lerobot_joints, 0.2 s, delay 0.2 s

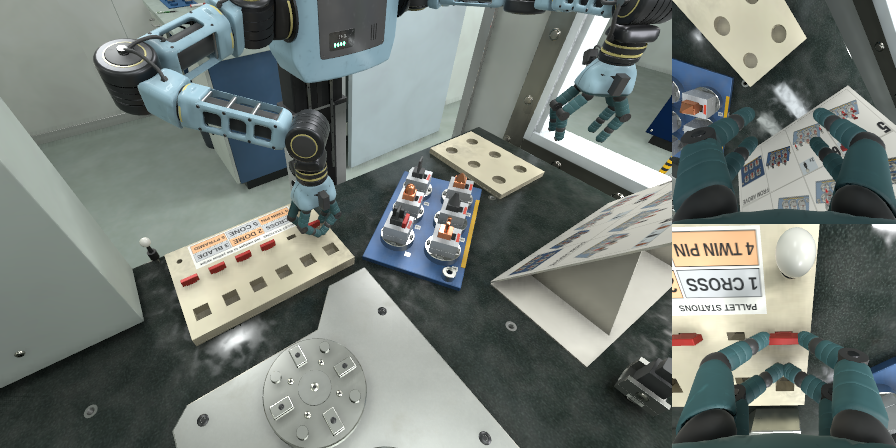R joints 70 75 -89 121 -104 77 141, 383 -295 39, 0 0 -100, 6 100 0, 25, tips 19 -21 130, 19 21 131, -19 4 126, -19 -6 126. L joints 92 27 -83 59 -93 98 81, 600 200 200, 0 0 -100, 66 75 0, 60, tips 19 38 131, 19 -38 131, -19 -38 131, -19 38 131. Torso joints 730. Base. Camera 819 -531 548, -59 39 -71, 57 82 -2
{"right_j1.pos": 70.4, "right_j2.pos": 75.3, "right_j3.pos": -89.4, "right_j4.pos": 121.4, "right_j5.pos": -104.1, "right_j6.pos": 76.9, "right_j7.pos": 141.0, "right_grip.pos": 23, "right_thumb_x.pos": 18.6, "right_thumb_y.pos": -20.9, "right_thumb_z.pos": 130.4, "right_index_x.pos": 18.6, "right_index_y.pos": 20.8, "right_index_z.pos": 130.9, "right_middle_x.pos": -18.6, "right_middle_y.pos": 4.4, "right_middle_z.pos": 125.5, "right_ring_x.pos": -18.6, "right_ring_y.pos": -6.2, "right_ring_z.pos": 125.9, "left_j1.pos": 92.3, "left_j2.pos": 27.2, "left_j3.pos": -83.2, "left_j4.pos": 59.4, "left_j5.pos": -92.6, "left_j6.pos": 97.7, "left_j7.pos": 80.9, "left_grip.pos": 54, "left_thumb_x.pos": 18.6, "left_thumb_y.pos": 37.9, "left_thumb_z.pos": 130.5, "left_index_x.pos": 18.6, "left_index_y.pos": -38.1, "left_index_z.pos": 130.8, "left_middle_x.pos": -18.6, "left_middle_y.pos": -38.3, "left_middle_z.pos": 130.9, "left_ring_x.pos": -18.6, "left_ring_y.pos": 38.1, "left_ring_z.pos": 130.8, "t1.pos": 729.8, "forward.pos": 0.0, "left.pos": 0.0, "turn_left.pos": 0.0}

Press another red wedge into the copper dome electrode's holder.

{"right_j1.pos": 74.0, "right_j2.pos": 77.0, "right_j3.pos": -85.8, "right_j4.pos": 124.0, "right_j5.pos": -99.5, "right_j6.pos": 82.5, "right_j7.pos": 140.7, "right_grip.pos": 10, "right_thumb_x.pos": 18.6, "right_thumb_y.pos": 0.3, "right_thumb_z.pos": 121.9, "right_index_x.pos": 18.6, "right_index_y.pos": -13.1, "right_index_z.pos": 113.9, "right_middle_x.pos": -18.6, "right_middle_y.pos": -10.4, "right_middle_z.pos": 116.8, "right_ring_x.pos": -18.6, "right_ring_y.pos": 8.8, "right_ring_z.pos": 117.1, "left_j1.pos": 92.3, "left_j2.pos": 27.2, "left_j3.pos": -83.2, "left_j4.pos": 59.5, "left_j5.pos": -92.6, "left_j6.pos": 97.7, "left_j7.pos": 81.0, "left_grip.pos": 53, "left_thumb_x.pos": 18.6, "left_thumb_y.pos": 38.2, "left_thumb_z.pos": 130.5, "left_index_x.pos": 18.6, "left_index_y.pos": -38.2, "left_index_z.pos": 130.8, "left_middle_x.pos": -18.6, "left_middle_y.pos": -39.3, "left_middle_z.pos": 130.9, "left_ring_x.pos": -18.6, "left_ring_y.pos": 38.3, "left_ring_z.pos": 130.8, "t1.pos": 729.9, "forward.pos": 0.0, "left.pos": 0.1, "turn_left.pos": 0.0}
